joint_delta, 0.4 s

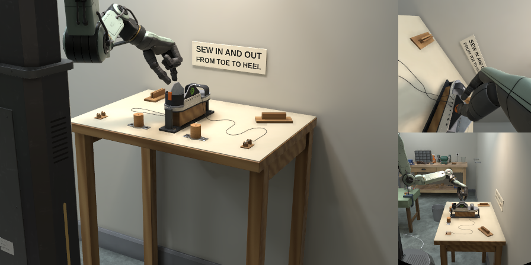R joints -29 4 95 -46 -76 29, 571 94 946, 6 -49 -87, 99 -8 12, 3, tips 20 40 149, 21 72 150, 8 53 89, -14 48 80. Torso joints 817. Base. Camera -889 -977 1380, 79 52 -33, 55 -83 1

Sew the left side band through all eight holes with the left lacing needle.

R477513419431516538501t500500500i500501501m500500500r500501500
